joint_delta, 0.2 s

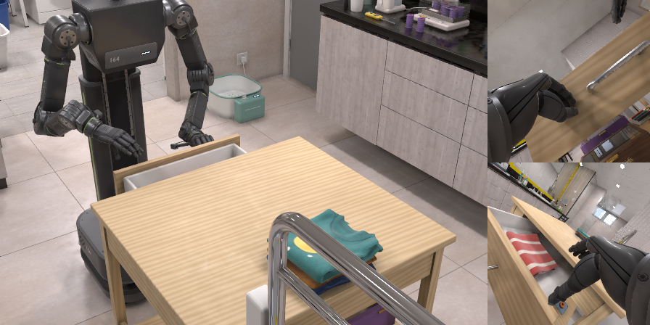R joints -4 17 8 125 -128 65 158, 470 -187 857, 33 33 -89, 78 43 45, 81, tips 13 -10 103, 18 88 105, 3 89 106, -11 90 102, -23 85 87. L joints -13 25 -39 96 -124 -42 137, 424 102 732, 88 -18 -44, -43 9 -90, 5, tips 13 -30 105, 18 -48 105, 3 -48 105, -11 -49 102, -23 -51 92. Torso joints 672. Base. Camera 2038 -798 1776, -72 48 -50, 55 83 -1

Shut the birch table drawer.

R500500500499500500499500t501500500i500500500m500500500r500500500l499502499 L539489504473511521506502t500500500i500500500m499498501r500499501 B500500500
